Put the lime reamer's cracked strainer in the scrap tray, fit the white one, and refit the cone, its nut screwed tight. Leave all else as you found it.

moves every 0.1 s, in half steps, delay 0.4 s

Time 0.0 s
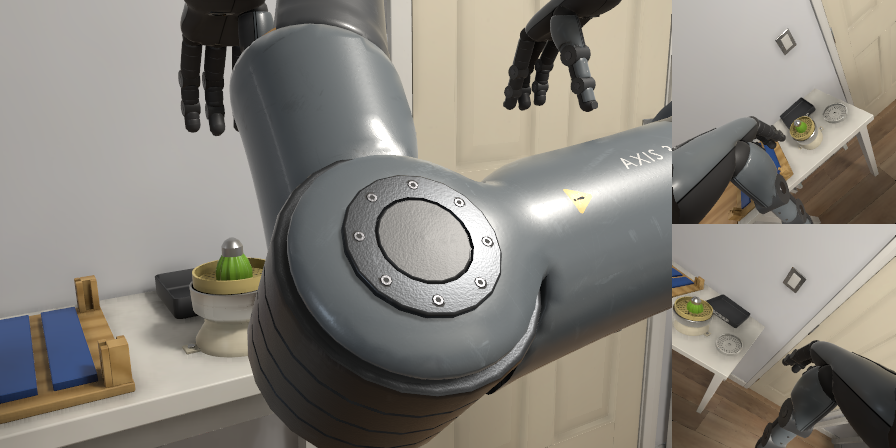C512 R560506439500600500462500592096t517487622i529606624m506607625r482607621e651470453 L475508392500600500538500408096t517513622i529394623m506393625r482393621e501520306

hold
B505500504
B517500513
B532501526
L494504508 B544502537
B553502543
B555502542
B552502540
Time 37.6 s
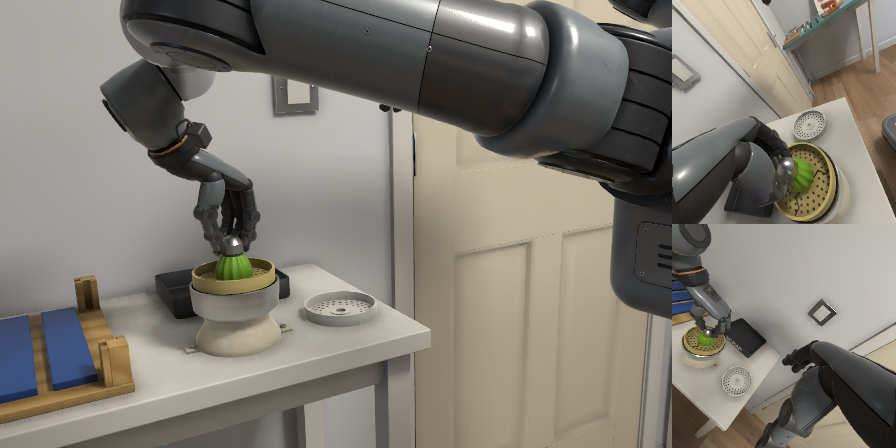C512 R525506458500600500443500582096t517487622i529606623m506607625r482607621e611470490 L459551453500600499468500405016t513467622i525433624m506436623r486436621e479484352

L505498502500426500500
L505496502502426501500
L505498504499418502500t511465482e496496514
L505498504499406502500
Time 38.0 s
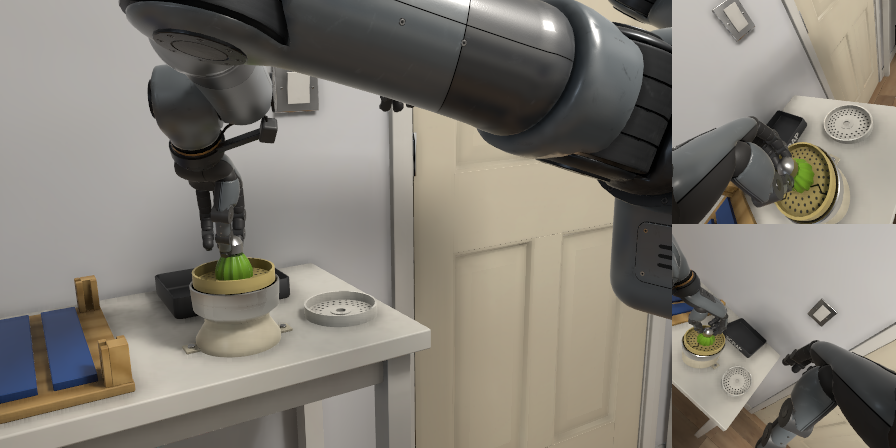C512 R525506458500600500443500582096t517487622i529606623m506607625r482607621e611470490 L459551452500600499517499401016t514468622i525433624m506436623r486436621e482484343

L505498504499398502500
L504498506497392501500
L501498507497390501500e483480600
L501498507497388501500
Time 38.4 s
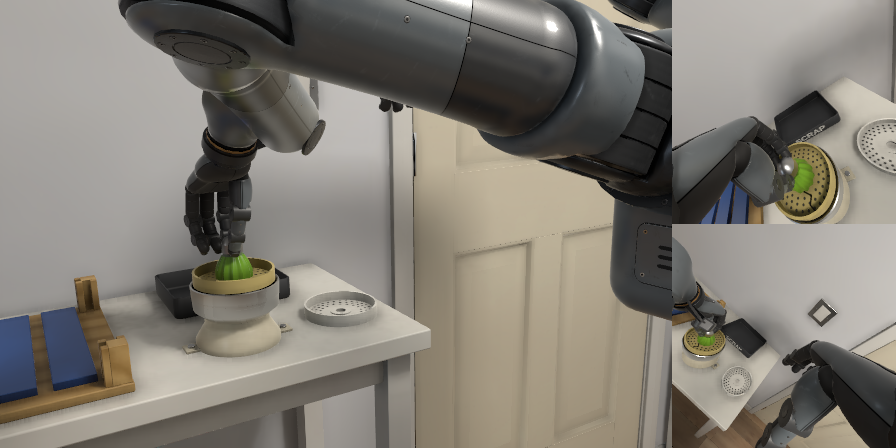C512 R525506457500600500443500582096t517487622i529606623m506607625r482607621e611470490 L460551452501600500571499430017t515468622i525433624m506436623r486436621e481484345

L499498506498388504500
L498498505498388504500e504494607
R497500501 L495498506497388501500
L495498506497390501500e517496593
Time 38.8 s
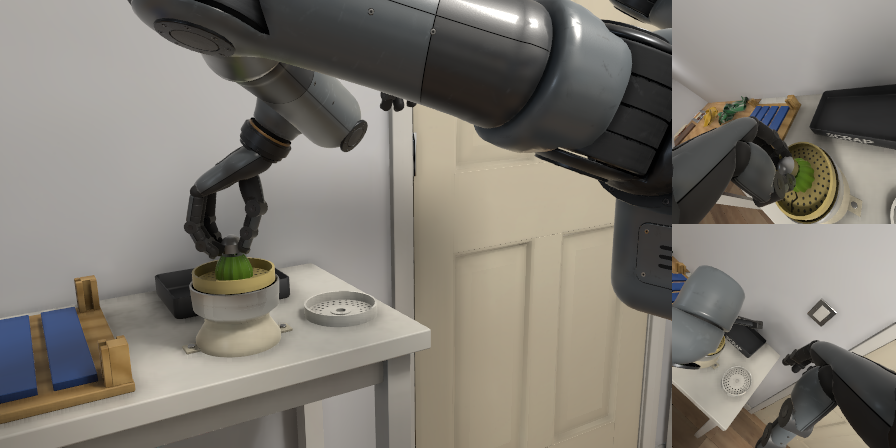C512 R525506457500600500443500583096t517487622i529606623m506607625r482607621e611470490 L461551452501600500600499504017t516468622i525433624m506437623r486436621e478481364

L496496505497414501500e522484572
L495492502499452502500
L495492502499480502500t510466483e510488518
hold
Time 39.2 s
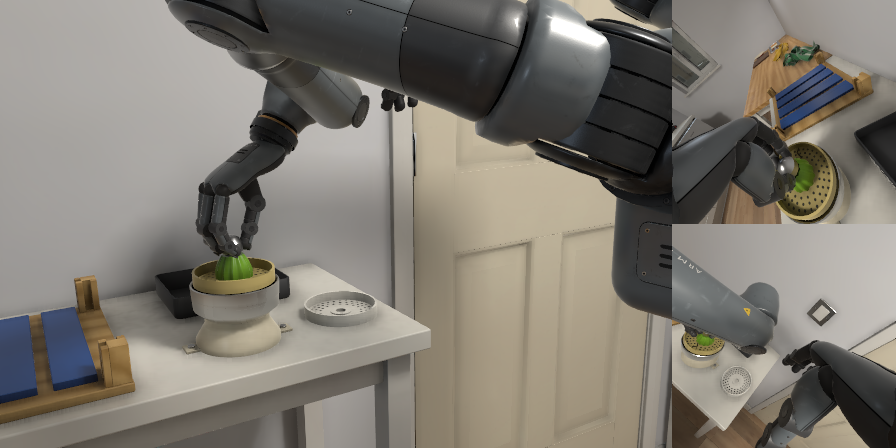C512 R525506458500600500444500583096t517487622i529606623m506607625r482607621e611470490 L461551454501600500558499581016t516468622i525432624m506437623r486436621e480480385

hold
hold
hold
hold
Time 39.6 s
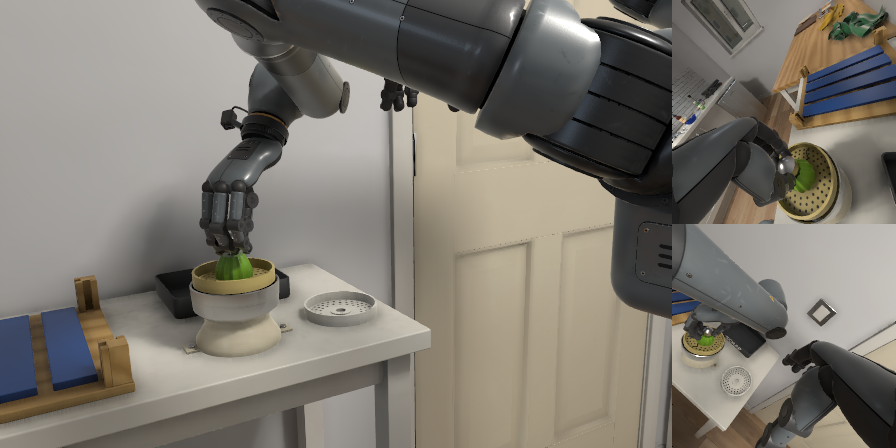C512 R525506458500600500444500583096t517487622i529606623m506607625r482607621e611470490 L461550454501600500546500589017t518468622i525432625m506437623r486436621e482477390

Rr501490501 Lt507467483
Rr504458495
Rr505437468
Rr504449449
Rr501477454
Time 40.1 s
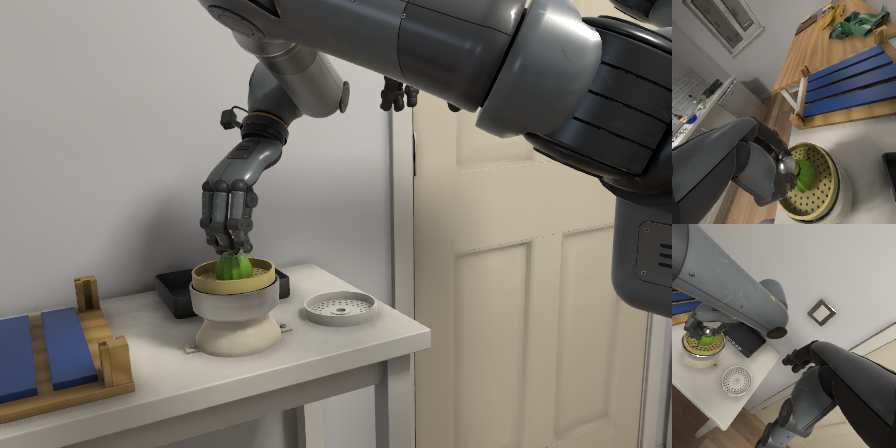C512 R525506458500600500443500582096t517487622i529606623m506607625r482604621e611470490 L461550454501600500546500589017t518468622i525432625m506437622r486436621e482477390

hold
hold
Rr500500497 L494496499
Rt500506502i499494501m500494500 L496488500
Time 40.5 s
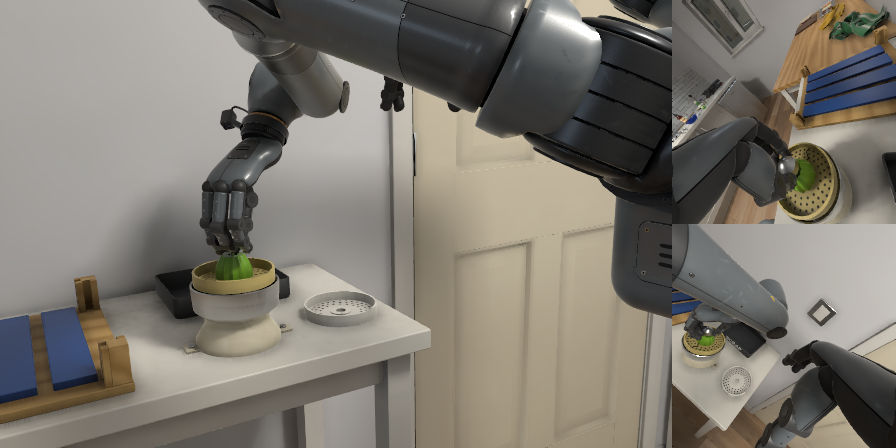C512 R525506458500600500443500583096t517487622i529606623m506607625r487540571e611470490 L461550454501600500546500589016t518468622i525432625m506437622r486436621e482477390

Rt500511502i499489501m500488500 L496478500e507484499
Rt500512502i499488501m500488500 L494470499501512503500e510472492
Rt500511500i499488500m500488500 L494468499500530500500e507474481
Rt500509500i499488500m500488500 L479468497500548500500t504468484i498528489m500503499e498484462
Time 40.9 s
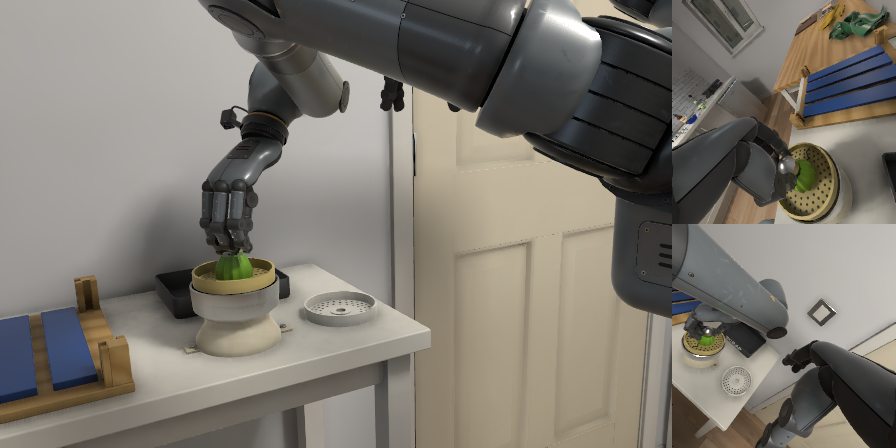C512 R525506458500600500443500583096t517490623i529602625m506604625r487540567e611470490 L461548454501600500546500589016t519467622i525431625m506438622r486436621e482477390

Rt500509499i500496500m500494500 L462474496500564500500e492492446
Rt500504500i500496500m500495500 L450486495500572500500e490500436
R494502499t500504500m500497500 L447498496502574501500e485514432
R476510500500496500500t500504500i500497500 L447510496502572501500t505469485
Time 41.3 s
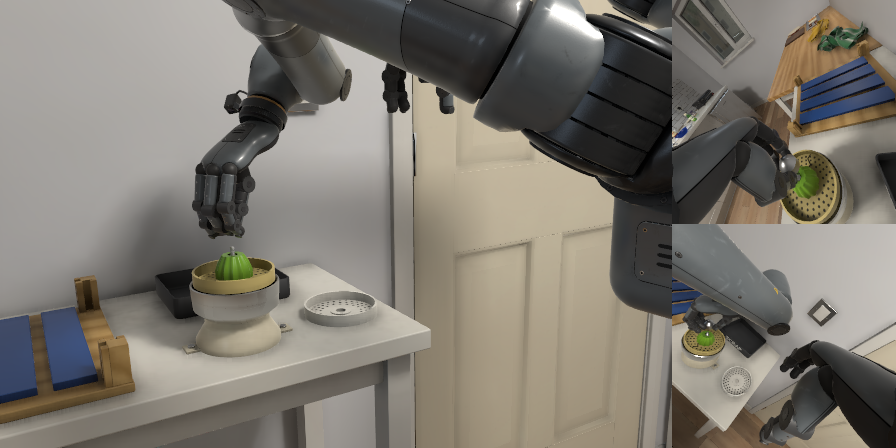C512 R525506458500600500443500582066t517504624i527586625m506587625r487540566e611470490 L457542453500600500568500573014t519466621i526431625m506440622r486436621e483472385

R451520497500490500500t501519498i499491499m500491498r500501498 L449518496502574501500
R420532496500482500500t500502500i500499500m500498500r500501500 L452528495502574501500
R399542495500478500500t500496500i500502500m500501500r500500501 L454534494502574501500
R388548495500478500500m500504501 L460540495503574499500
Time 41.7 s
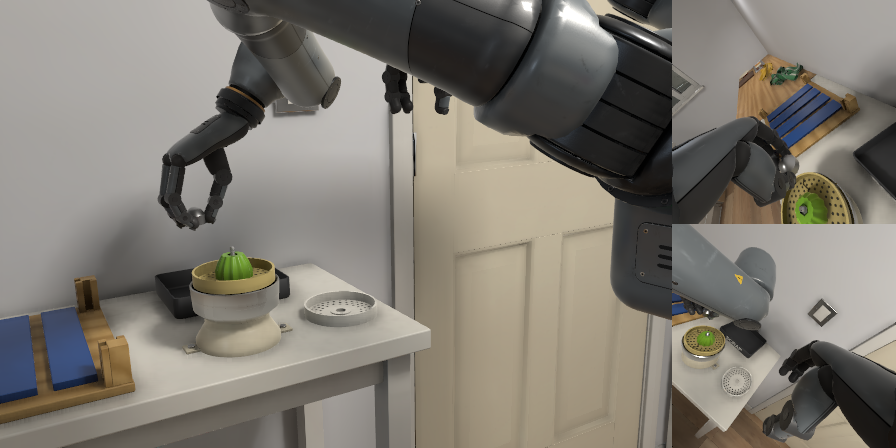C512 R521507458500600500442500581057t517510624i527583625m506584625r487540566e609471490 L446542453500600500596500526015t518466621i526431625m506440622r486436621e480475371

R388550495502476501500 L466546498503572499500
R388552495501476503500 L470548497502572501500t505470486e501518463
R387554497501476503500 L475550497502574501500e503510475
R389558498499476502500 L481552498503574499500
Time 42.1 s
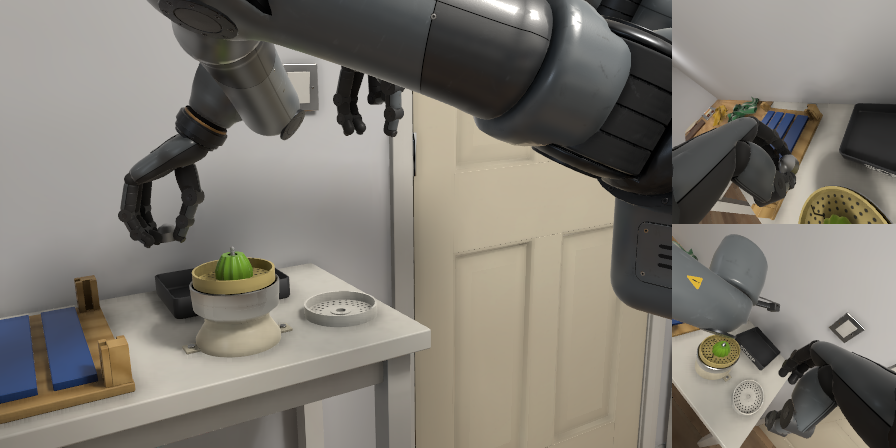C512 R502515457501600500431501573055t517511624i527583625m506583624r487540567e596476485 L438549452500600499597500478015t518466621i526431625m506440622r486436621e479480358

R393560497499476502500 L484554497503572499500t506466484i497532488m500508498r500502500
R411558497500480504500 L487550499503566499500i497532487r500505500
R429556496500482504500 L491544500500560500500
R451552497501486503500 L496542500500558500500t505470486i498527490m500506497e487526523
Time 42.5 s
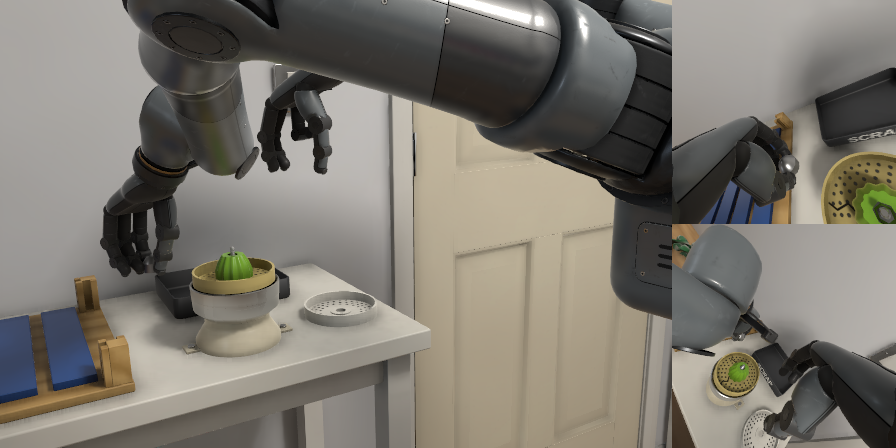C512 R478527456502600500419501559057t517510624i527583625m506583625r487540567e580485475 L432560451500600499571499429015t518466621i526431625m506440622r486436621e479483352

R474546499501492503500e485518475 L497542501502560501500t505473489i498525491m500504498e486540522
R491534500501496503500e496502494 L498544499502552501500t504476491i498523493m500503499
R497514501 L502540501502532501500t504478492i498522493
L504534500500516500500t502487496i499513497m500502499
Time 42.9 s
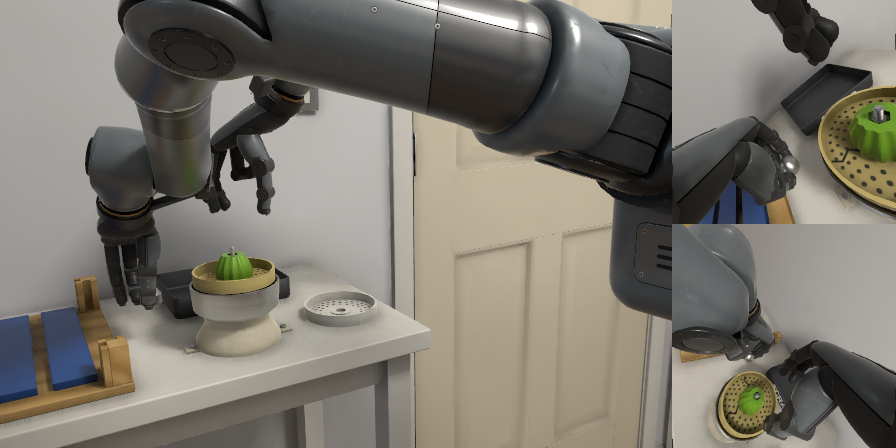C512 R462539455501600500412501548057t517510624i527583625m506583625r487540567e571495463 L430570451500600499531499405014t518467622i525431625m506441623r486441621e477487356

L503526499t500498500i500501500m500501500
L500516500t500500499i500499500m500499500r500499500
L500508500500498500500t500501499i500498500m500498500r500498500
Lt500501499i500498499m500497499r500497500
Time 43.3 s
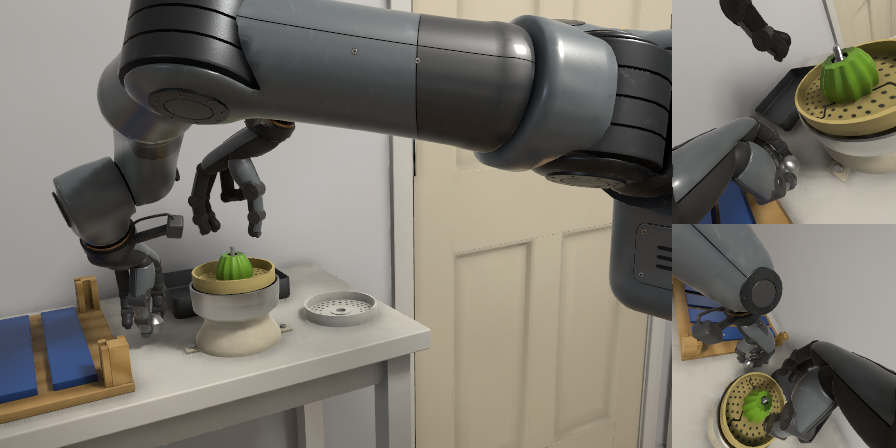C512 R460544456500600500411500546057t517510624i527583625m506583625r487540567e570495462 L430580451500600500504500400016t518468623i526431625m506440623r486441621e475494360

Lt500502500i500498500m500497500r500496500
Lt500510501i501493500m500491501r499488500
Lt499511501i501493500m500489502r499488500
Lm500490502r499490500
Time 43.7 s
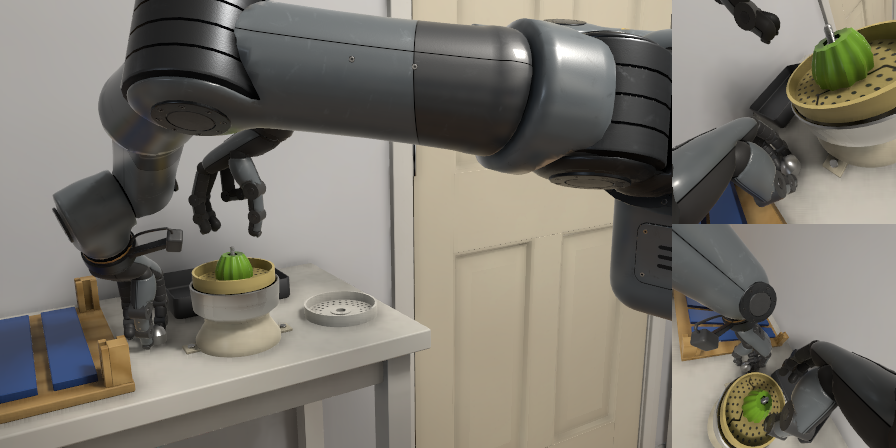C512 R460544456500600500411500546057t517510624i527583625m506583625r487540567e570495462 L430581451500600500505500400020t518470622i526429625m506439622r486439621e474495361

Li500500499
R501506498 L500494500t500503500m500497500r500497500
R499524493 L500476500i500502500m500498500
R497544488e493512490 L500458500
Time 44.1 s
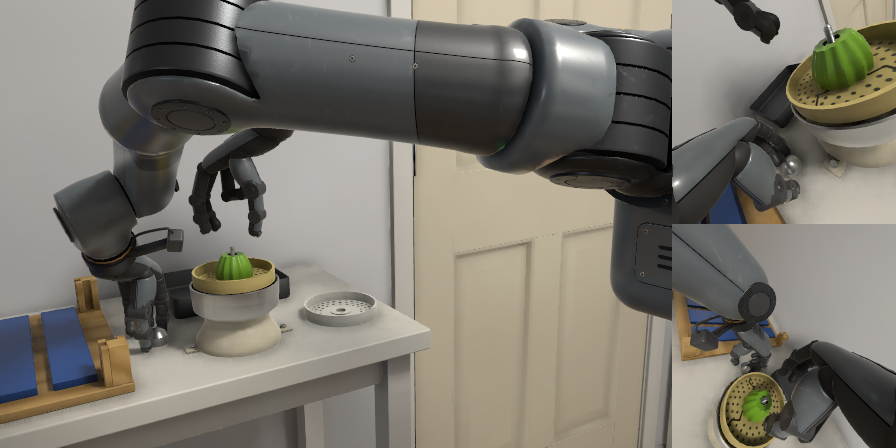C512 R460544456500600500411500546057t517510624i527583625m506583625r487540567e570495462 L430581451500600500505500400040t517480623i526421625m506427624r485426621e474495361

R498552490e494516493 L498448499i500501500
R500550496t500505500i500497500m500497500e496522498 L497444497
R501538498t500510500i499491500m500491500e498516499 L495430498
R500524500t500512500i499488500m500488500 L491416496t500497500i500503500m500503500r500503500
